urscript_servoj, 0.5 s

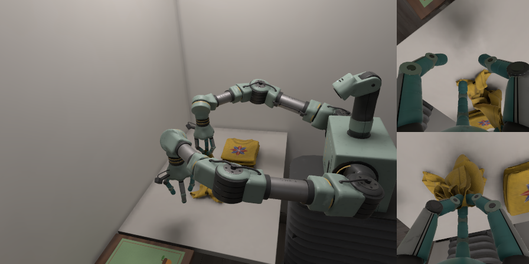R joints 109 16 -108 64 -102 106 -29, 606 -113 168, 0 0 -100, -77 -64 0, 2, tips 0 -6 147, 8 7 148, -9 5 143. L joints 104 22 -99 63 -114 113 3, 618 168 161, 0 0 -100, 100 -1 0, 58, tips 0 37 146, 32 -18 147, -32 -18 147. Torso joints 253. Base. Camera 242 904 871, 31 -82 -48, -95 -31 -10
servoj([1.9046, 0.2758, -1.8772, 1.1111, -1.7808, 1.8549, -0.5049]) # right
rq_move(252) # right
set_thumb([0.000, -0.006, 0.147]) # right
set_index([0.008, 0.007, 0.148]) # right
set_middle([-0.009, 0.005, 0.143]) # right
servoj([1.8191, 0.3802, -1.7259, 1.0945, -1.9898, 1.9755, 0.0475]) # left
rq_move(150) # left
set_thumb([0.000, 0.037, 0.146]) # left
set_index([0.032, -0.018, 0.147]) # left
set_middle([-0.032, -0.018, 0.147]) # left
set_torso([0.253])
set_base([0.000, 0.000, 0.0000])

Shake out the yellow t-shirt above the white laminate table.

servoj([1.9028, 0.2703, -1.8782, 1.1000, -1.7804, 1.8567, -0.5030]) # right
rq_move(186) # right
set_thumb([0.000, 0.026, 0.124]) # right
set_index([-0.030, -0.017, 0.111]) # right
set_middle([0.019, -0.011, 0.119]) # right
set_index([0.033, -0.018, 0.147]) # left
